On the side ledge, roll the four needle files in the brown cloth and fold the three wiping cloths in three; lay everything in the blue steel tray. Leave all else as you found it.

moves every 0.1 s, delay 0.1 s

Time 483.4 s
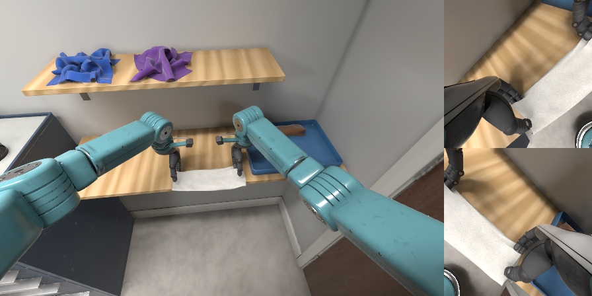C547 R513645357505588454490547588040t515519624i521574625m504575625e550586296 L458645351505588454510453412040t515481624i521426625m504426626e424572290

R500495502501500500500 L500495502501500500500
R500495502 L500495502502499500500
R500494501502500500500 L500493502502500500500
R500491501503500500500 L500491501503500500500
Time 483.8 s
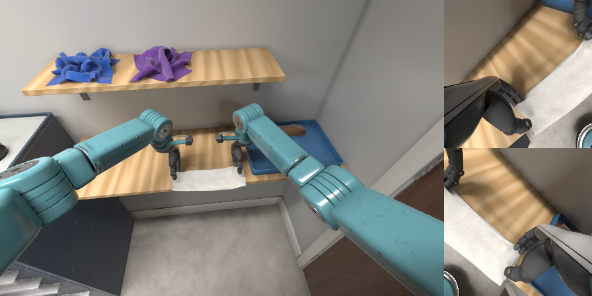C547 R513643358505589454490546588040t515519624i521574625m504575625e550585296 L458643352505589455510455411040t515481624i521426625m504426626e423571290

R500488499508500501500 L500487499508500501500
R500484496513500501500 L500485496513500502500
R501486492516500502500 L501486492516500502500e468498490
R501489490517500502500 L501490490517500502500
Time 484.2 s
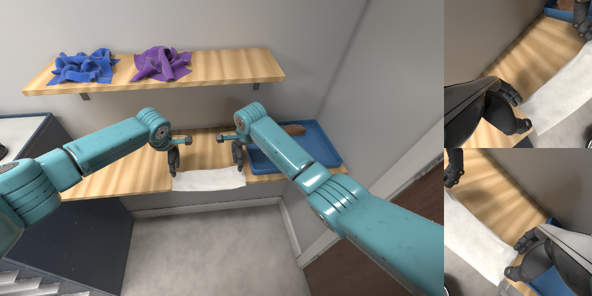C547 R512639358504592462490538592040t515519624i521574625m504575625e555590293 L458639352504593463510462408040t515481624i521426625m504426626e416570288

R501495488518500502500 L501494488517500502500
R500498487518500502500 L502498486518500502500
R500500485518500502500 L503500485518500502500
R500501483518500502500 L504501484518500502500
